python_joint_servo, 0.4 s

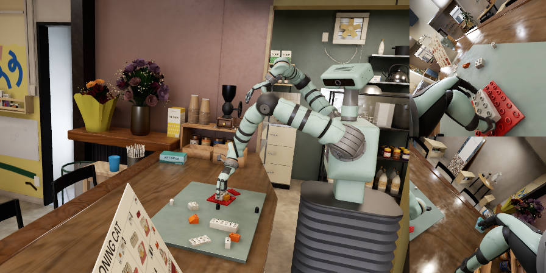R joints 131 65 -81 108 -114 105 -141, 420 -105 420, 0 0 -100, 100 0 0, 81, tips 13 -10 103, 18 89 104, 3 90 105. L joints 118 26 -139 91 128 -76 173, 493 194 43, 0 0 -100, -13 -99 0, 39, tips 14 -4 105, 14 -74 106, 6 -38 52. Torso joints 311. Base. Camera 216 1400 526, 29 -94 -19, -95 -31 6
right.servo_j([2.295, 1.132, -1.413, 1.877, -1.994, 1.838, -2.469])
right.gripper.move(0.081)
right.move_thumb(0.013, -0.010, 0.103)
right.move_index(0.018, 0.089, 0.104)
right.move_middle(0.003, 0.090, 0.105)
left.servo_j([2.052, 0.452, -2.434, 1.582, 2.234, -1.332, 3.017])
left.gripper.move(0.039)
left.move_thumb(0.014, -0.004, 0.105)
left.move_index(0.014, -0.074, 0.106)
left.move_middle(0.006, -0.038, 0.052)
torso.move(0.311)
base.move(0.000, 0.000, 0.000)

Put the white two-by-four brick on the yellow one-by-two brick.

right.servo_j([2.296, 1.131, -1.413, 1.876, -1.994, 1.839, -2.470])
left.servo_j([2.049, 0.451, -2.435, 1.584, 2.233, -1.329, 3.020])
left.gripper.move(0.026)
left.move_thumb(0.014, -0.003, 0.105)
left.move_index(0.014, -0.075, 0.106)
left.move_middle(0.005, -0.038, 0.052)
